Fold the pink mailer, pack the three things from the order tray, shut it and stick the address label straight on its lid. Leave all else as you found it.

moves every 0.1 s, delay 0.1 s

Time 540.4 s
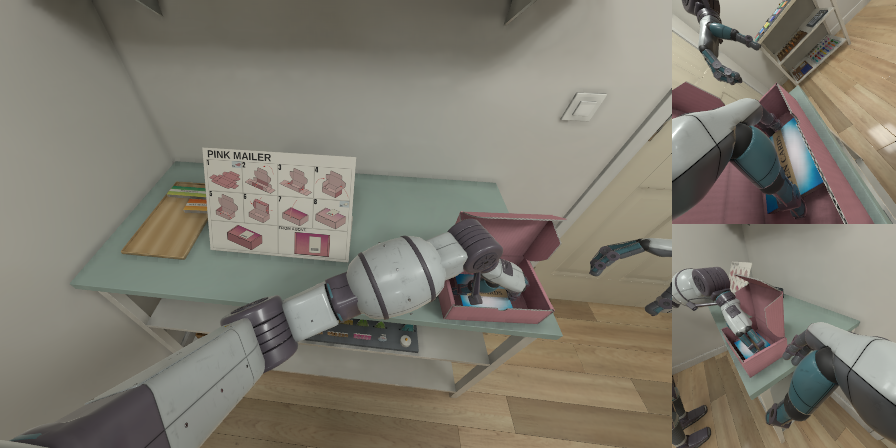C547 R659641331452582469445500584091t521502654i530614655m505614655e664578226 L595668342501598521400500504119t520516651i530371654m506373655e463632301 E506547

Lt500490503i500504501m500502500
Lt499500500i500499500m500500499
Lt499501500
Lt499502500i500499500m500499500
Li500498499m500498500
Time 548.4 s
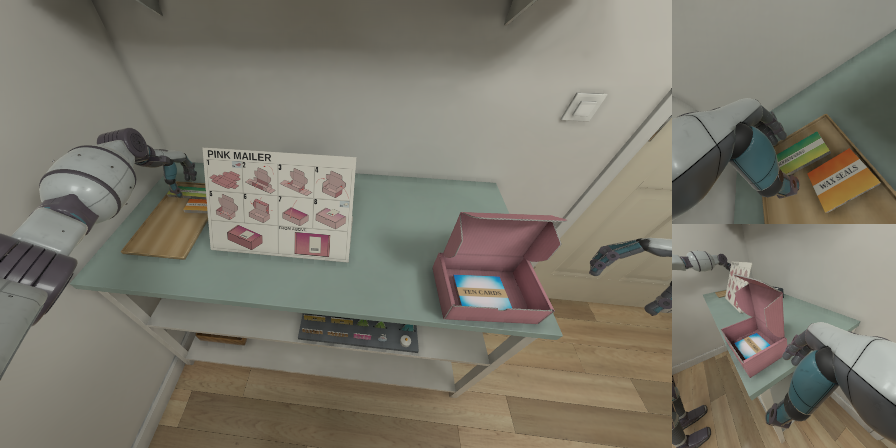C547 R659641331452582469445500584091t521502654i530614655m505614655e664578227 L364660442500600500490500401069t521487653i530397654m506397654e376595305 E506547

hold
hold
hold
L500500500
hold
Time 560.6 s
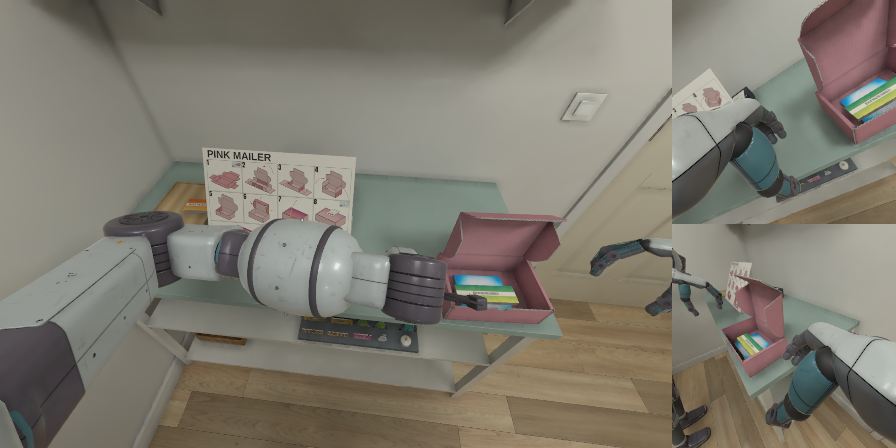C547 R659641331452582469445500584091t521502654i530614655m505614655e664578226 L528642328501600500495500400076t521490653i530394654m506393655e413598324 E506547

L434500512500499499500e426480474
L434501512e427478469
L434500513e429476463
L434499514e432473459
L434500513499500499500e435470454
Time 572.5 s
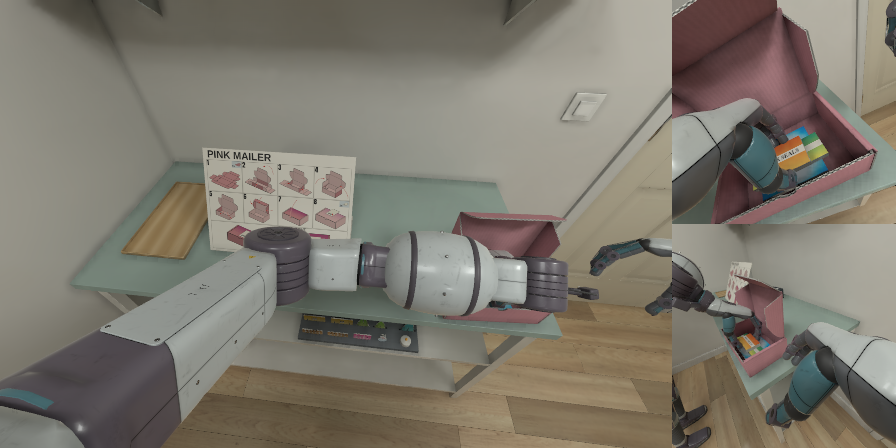C547 R659641331452582469445500584091t521502654i530614655m505614655e664578226 L595661341510599500496500400049t521477653i529408655m506407654e472605321 E506547

hold
Lt500487498i500510498m500503499
Lt500496500i500503500m500501500
Lt500501500i500499500m500499500
L500500501
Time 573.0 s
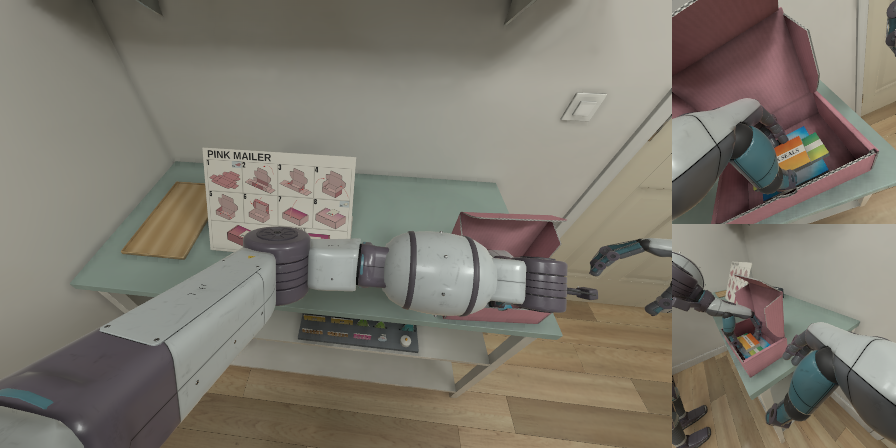C547 R659641331452582469445500584091t521502654i530614655m505614655e664578226 L595661341510599500496500400051t521479653i530408655m506407654e472605321 E506547

Li500499500m500499500
Lt500500499i500499500m500499500
Lt500502500i500497500m500497500
Lt500506500i500491500m500494500
Lt500507500i500493500m500494500
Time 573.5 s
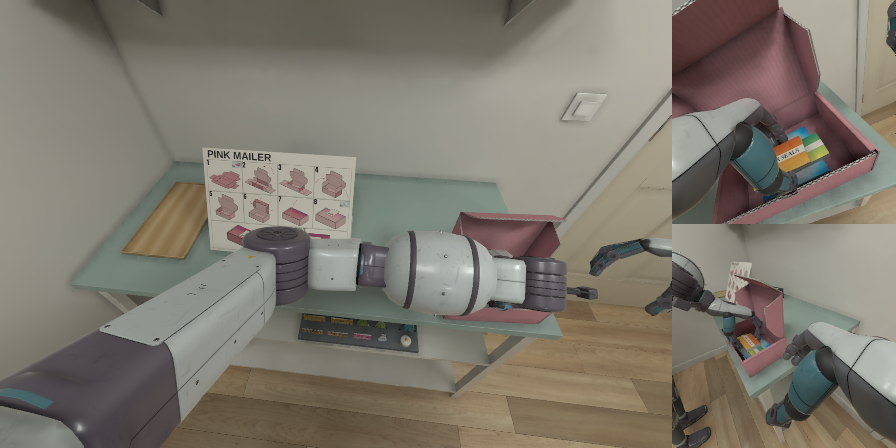C547 R659641331452582469445500584091t521502654i530614655m505614655e664578226 L595661341510599500496500400056t521481653i530404655m506404654e472605321 E506547

Lt500504500
hold
L500500499
hold
L500497499t501501500
L500491500
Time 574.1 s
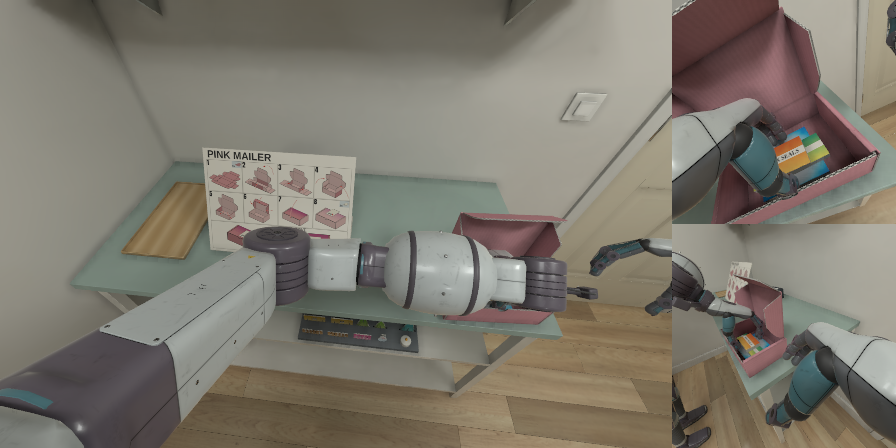C547 R659641331452582469445500584091t521502654i530614655m505614655e664578226 L595661341510599500496500400066t521485653i530399655m506399654e472605321 E506547

L500475498
L500463497e501485509
L500471497t500499500
L500489499
hold
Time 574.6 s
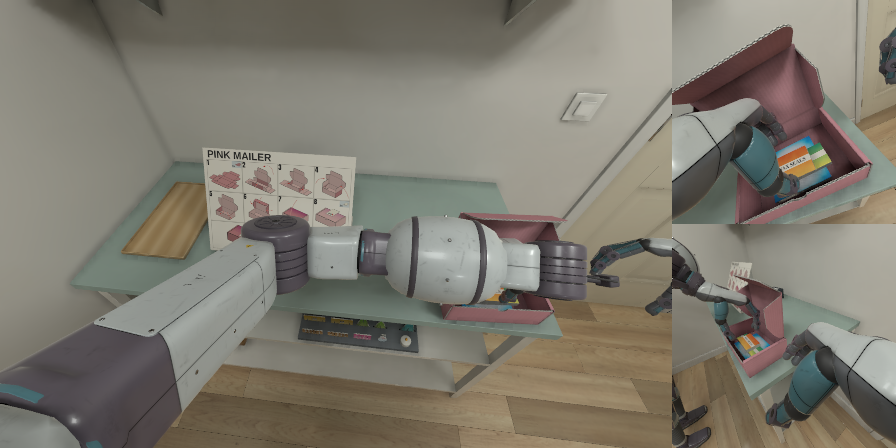C547 R659641331452582469445500584091t521502654i530614655m505614655e664578226 L595649340510599500496500400067t522486653i530399655m506399654e472600324 E506547

hold
R497505514495501508500t500497500i500503500m500503500 L496481483499500501500t499498500i500502500m500502500e500494503
R492511527490501516500t500494500i500506500m500506500 L492460467t499495500i500505500m500505500e502474513
R487515536487501520500t500491500i500509500m500509500 L494446467498501502500t500495500e507450522
R487515536488501518500 L497444479497501503500t500496500i500505500m500505500e512435524
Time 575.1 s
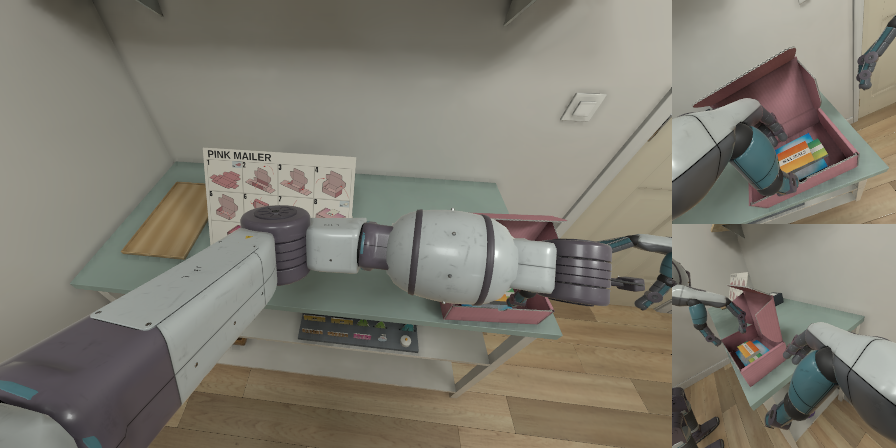C547 R657643338440571463446499584100t521497654i530619655m505618655e660585237 L593638332510599499496500400060t521482653i530402655m506402654e473596326 E506547

R480515533492500512500 L501442488497500504500t500496500i500504500m500504500e515437519
R474515528496499505500 L504441494497500504500t500499500i500502500m500501500e516450511
R471515525 L506440501497500504500t500501500i500502500m500501500e514452508
R471514525 L506442507497501504500t500498500m500501500e511442508
R469516521 L508448519497501504500t500495500i500505499m500502500e507426508
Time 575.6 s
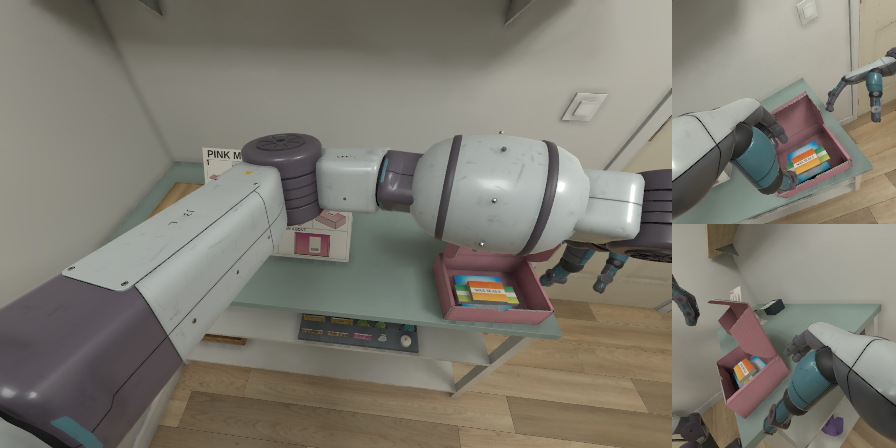C547 R645650353430557456447500585111t521492654i530624655m505623655e646595262 L594609328505600495495495400053t521480653i530406655m506406654e479568335 E506547

R467517514 L510453533497500503500t501489499i500508499m500504500e504415505
R464517505 L512466546498500502500t500499500i500499500m501500500e503430501
R462516497 L513484553498500501500t500503500m500499500e504466498
R466514492 L513506554499500501500e506498498
R475509490 L512522550e508519498
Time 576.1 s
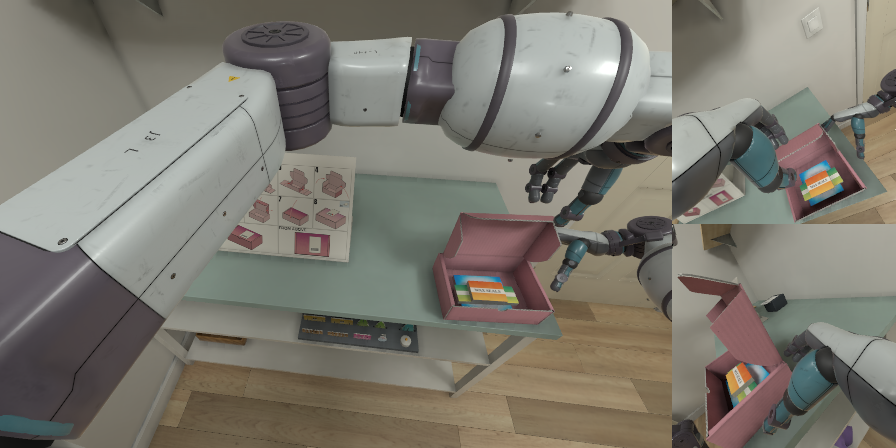C547 R627659357431558456446500584111t521492654i530624655m505623655e643602261 L599593348499600491495491401048t522476653i530408655m506407654e482536336 E506547

R486506492 L508526535e506524499
R495501496500501501500 L504515518
hold
hold
hold
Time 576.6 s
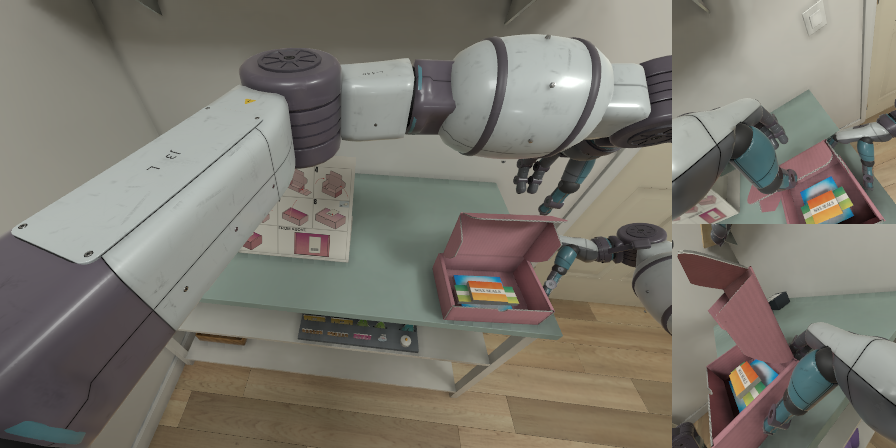C547 R621661354431557456447500585111t521492654i530624655m505623655e644604253 L602600360499600491495491401050t521477653i530407655m506407654e485542335 E506547

R500501500
hold
hold
R500501500
hold
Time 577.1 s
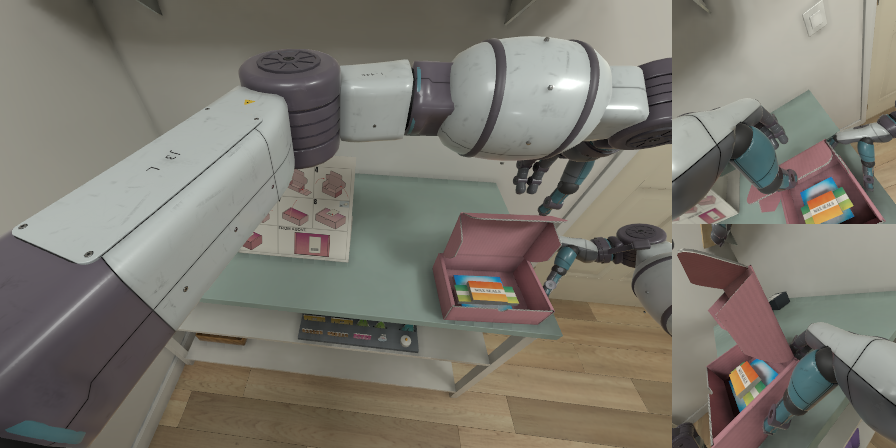C547 R621661354431557456447500585111t521492654i530624655m505623655e644604253 L602600360499600491495491401050t521477653i530407655m506407654e485542335 E506547

hold
hold
L500508500
L501515499
L501523498
L501525498
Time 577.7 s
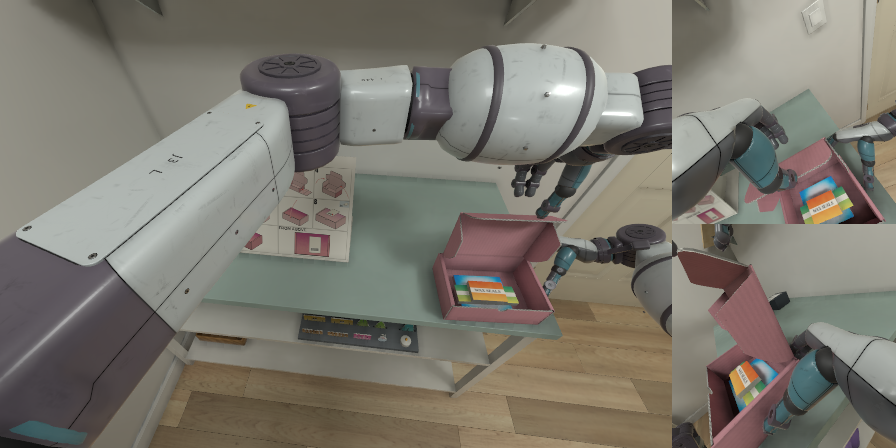C547 R621661354431557456447500585111t521492654i530624655m505623655e644604254 L602603360499600491495491401050t521477653i530407655m506407654e485544335 E506547

L500526495e500512500
L499526492e500511500
L499524487t500499500e500513499
R500500500 L499522482502500500500e499521498
L499525478505500500500t500498501e500529498
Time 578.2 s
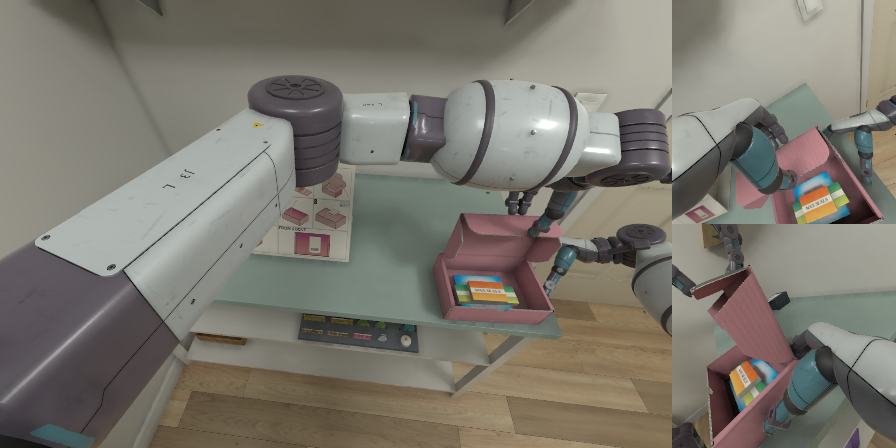C547 R621661354431557456447500585111t521492654i530624655m505623655e644604254 L602614357500600492495492400048t521478653i530407655m506412651e485550335 E506547

L499529476507500499500t500495500m500491506e500529498
L499531477508500499500i500502500m500490507e501529496
L499532479509500500500t500487499i500504500m500489508e503534494
R501501502500499500500i502494502 L500533482511500500500t500484498i500506499m500490507e504539492
Ri503490503 L500532484513500499500t500485498e505539490
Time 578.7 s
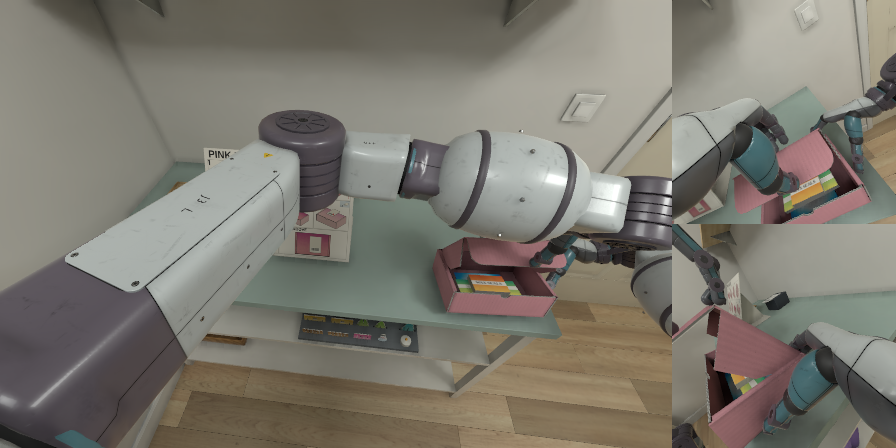C547 R622661354430557457448500585114t521492654i527631652m505623655e645605254 L602622345500600508495508400051t522485654i530409655m506420647e487561334 E506547

Ri504486504 L500530485514500499500t500486499i500501500e505537488
Ri504484504 L499531487512500499500t500487499i500499500m500488507e504538487
Ri505483505 L499530494505500500500t501488499i500498500e498538488
Ri505482505 L499528503498500500500t501489499i500498500e493537489
Ri506480505 L499525508497500500500i500498500e491536489
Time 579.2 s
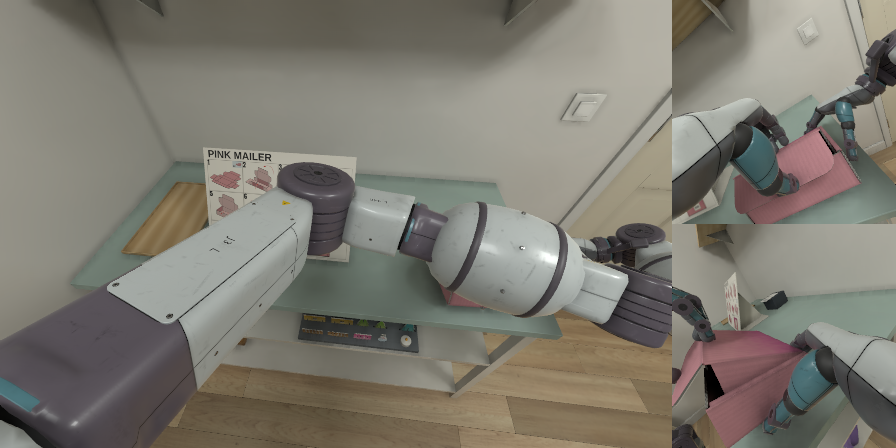C547 R622661355430557457448502586115t521492654i525632651m505623655e644604255 L601633336501596528495528404050t520487654i530412654m506422647e489579328 E506547

Ri506478506 L498524508501500499500t502485499i500499500e492535488
Ri507476506 L499522505506500499500t502480499i500502500m499484509e495532487
Ri507475506 L499521504509499499500t503474498i500506499m499484509e497530487
Ri508473506 L500521503511499499500t504468498i500508499m499485509e499529486
Ri508472506 L500519504511500499500t504469497e498526486
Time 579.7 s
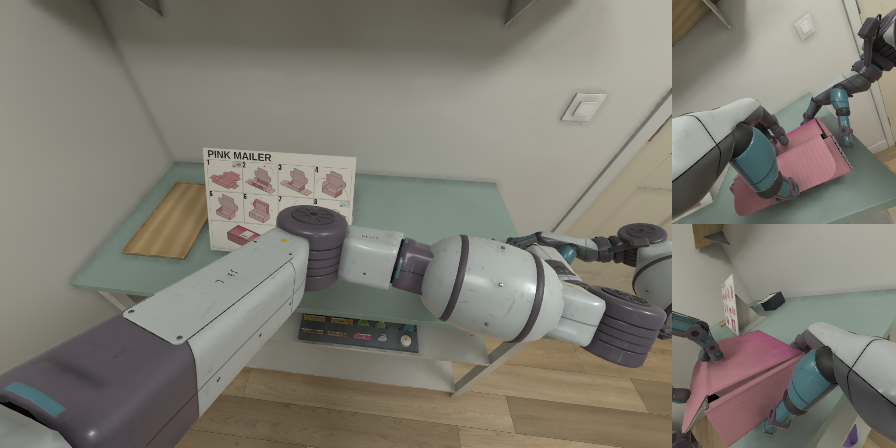C547 R622661355429557458450502587114t521492654i525631652m505623655e645604254 L600641334501595532495532405053t518493653i530413654m506427645e487595322 E506547

Ri509470506 L500514507508500499500t504470498i500502500e497517490
Ri509468506 L500509509t504472498i500499500m500485509
Ri509467506 Lt504475498i500496500m500484509
Ri509465506 Lt504477499i500496501m500483509
Ri509464506 L501506510t504479499i500496501
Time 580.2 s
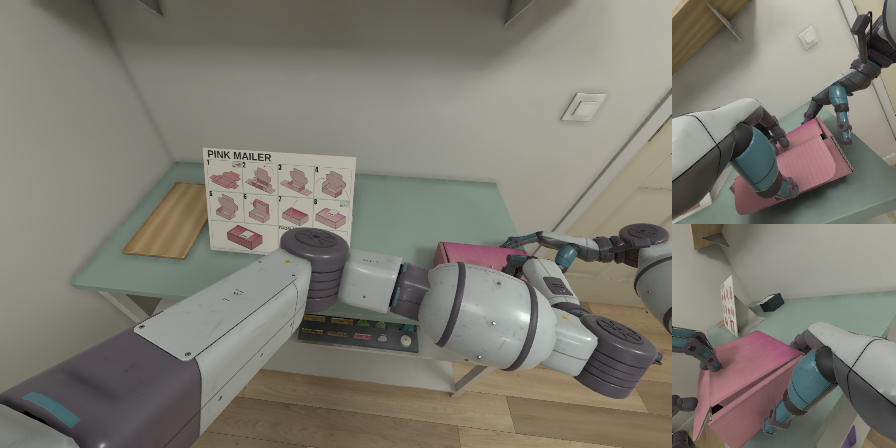C547 R623661356429557459451501587114t521492654i526631652m505623655e645604253 L600645333502591542496542409050t518492653i530417653m506427645e487602317 E506547

Ri509463506 L500506506
Ri509462505 L500507501t504477499e497511494
Ri509462504 L500508498t504476499i500501500e497517491
Ri508464503 L500510498e497518490
L500511498e497516490
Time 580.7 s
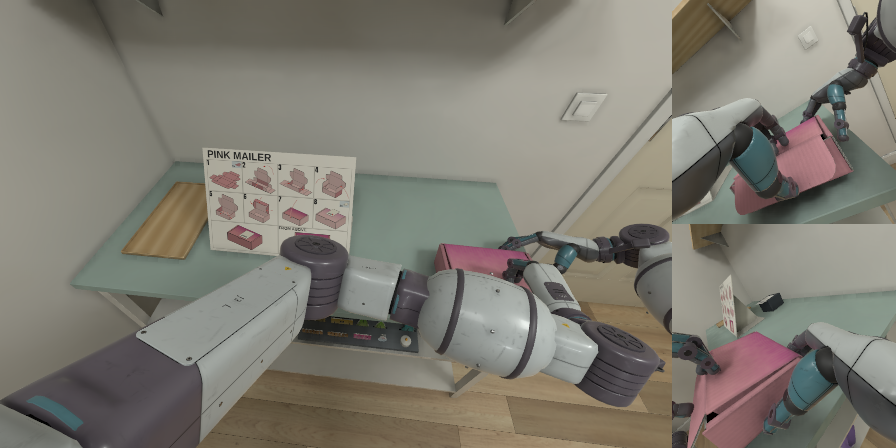C547 R622661356429558459451502587110t521492654i530623655m505623655e645604253 L600646330502591542496542409052t518492653i530413654m507427644e487606315 E506547

L500512499t504478499e497515490
L500513499t504479499i500499500e497515489
Ri504474502 L500512500t504480499i500498500m499483509e496515490
Ri504476502 L500508503t504481499e497509494
Ri503479501 Lt504482499i500498500
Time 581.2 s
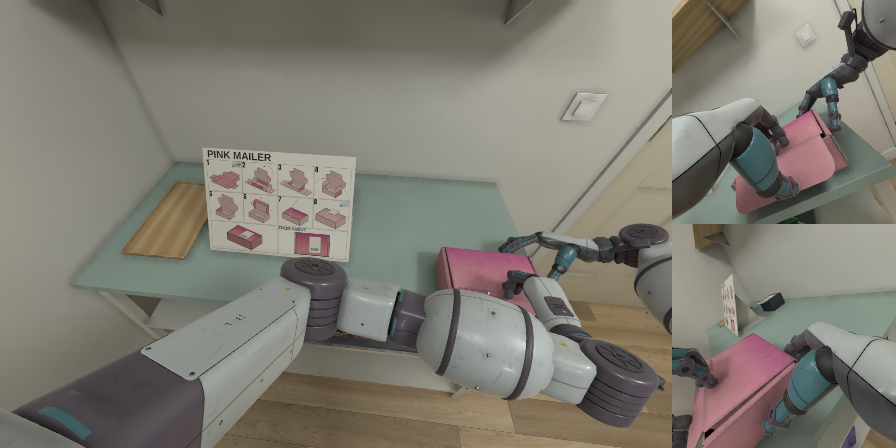C547 R622661355429558459450501587106t521492654i533615656m505623655e645604253 L600650325502591542496542409051t518491653i530413654m506425646e487614309 E506547

Ri503481501
Ri503482501 Lt504482499
Rt501498500i503486503m500503500 Lt504481499i500501500m500487506
Rt501494499i503491503m500507500 L500502507t503485499i500497500e497504498
R496501495i503491503 L500501505t503491500i500491500m500486505e497508495
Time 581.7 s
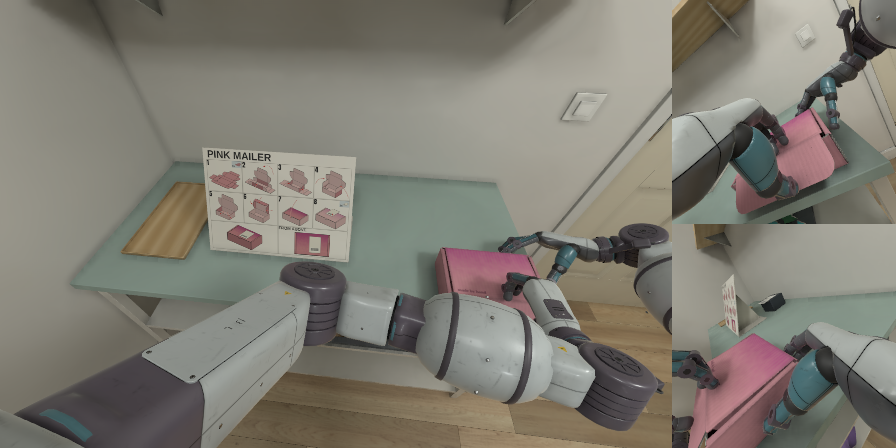C547 R622661355429558459450501587109t521492653i534619656m505624655e645604253 L600651325502591542496542409052t519490653i530411654m506424647e487615308 E506547

R497501497i502489503 L500501504t502496500i500487500m499477507e497510493
Ri502490503 L500501503m499476507e497510493
R499500500i499501500 L499501499m500486503e497510492
R500500501i499505499 Lt501500500e498509492
Ri498507498
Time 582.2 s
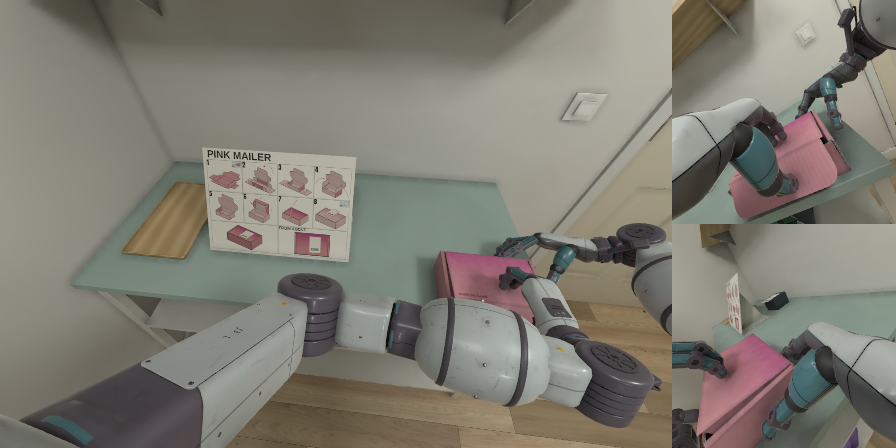C547 R622661354431557457447500585115t522487652i535614658m505630655e644604254 L600651326502591542496542409066t521486653i530399654m506400654e485619305 E506547

Ri496512497 L500501499
Ri496511497
Ri497508498
hold
Lt501501501
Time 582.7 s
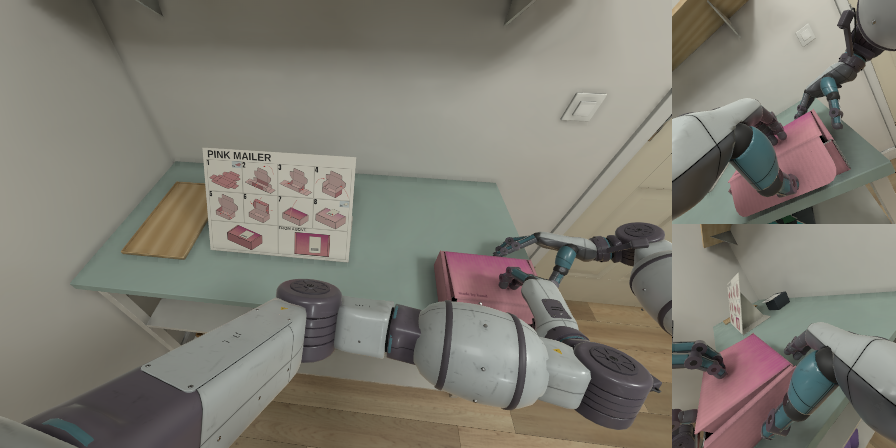C547 R622661355431557456446500584119t522487652i530628654m505630655e644604255 L600652325502591542496542409068t521486653i530398654m506397655e485621304 E506547

hold
R499499500 L499499500t501501500
hold
L500500500
hold
Lt499500500
hold
